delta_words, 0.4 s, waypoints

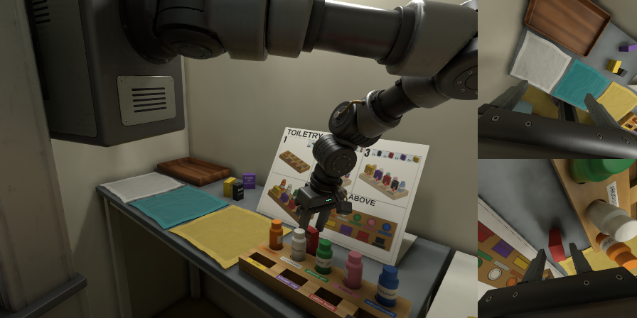R 177 358 640, -12 97 23, -89 -1 -45, 46. L -309 106 1092, 0 100 0, 87 0 -49, 110. Camera 1219, 0 27 96, 100 1 0

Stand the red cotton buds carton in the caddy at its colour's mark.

R down 12 near 1 tipaway 0 L right 0
